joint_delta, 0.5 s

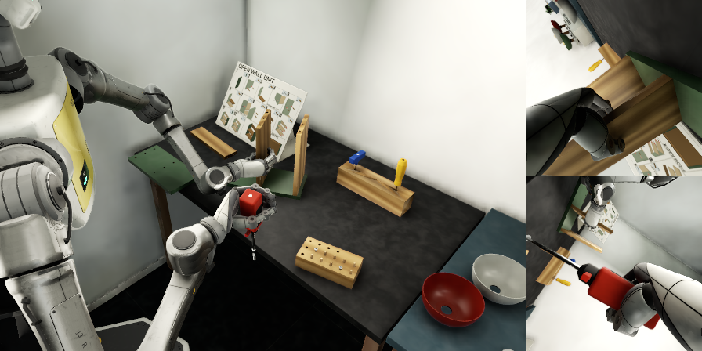R joints 8 41 -50 126 -59 -30 7, 528 -101 1077, 100 -9 -4, 9 98 18, 0, tips 17 38 130, 25 56 131, 6 49 130, -11 56 129. L joints 33 47 -84 84 -47 -82 41, 638 369 888, 53 85 0, -85 53 0, 26, tips 15 -29 134, 25 -71 135, 6 -71 135, -11 -71 131. Torso joints 823. Base. Camera 313 -802 1736, 21 76 -61, 96 -26 0

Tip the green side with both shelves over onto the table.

R502502498502505497498500t495522492i497488495r500498499 L500500500500500500500492t500501500i499510500m500510500r500510500 B500500500
